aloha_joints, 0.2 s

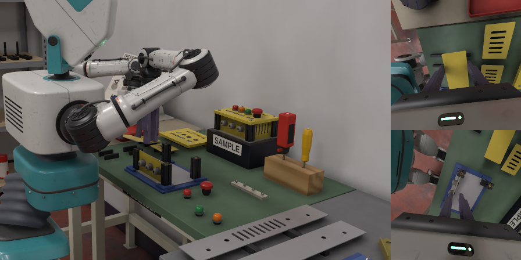R joints 118 16 -95 106 -63 86 -18, 347 -11 133, 0 0 -100, 96 27 0, 19. L joints 94 54 -85 104 107 -101 -32, 402 245 66, -20 -9 -98, 97 11 -21, 69. Torso joints 286. Base. Camera -399 -1337 598, 55 79 -27, 83 -56 3
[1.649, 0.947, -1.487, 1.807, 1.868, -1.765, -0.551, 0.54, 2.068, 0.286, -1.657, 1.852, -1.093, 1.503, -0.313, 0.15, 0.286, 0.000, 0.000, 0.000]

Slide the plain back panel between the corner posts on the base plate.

[1.637, 0.884, -1.470, 1.703, 1.994, -1.815, -0.508, 0.46, 2.075, 0.251, -1.606, 1.783, -1.071, 1.563, -0.460, 0.16, 0.286, 0.000, 0.000, 0.000]
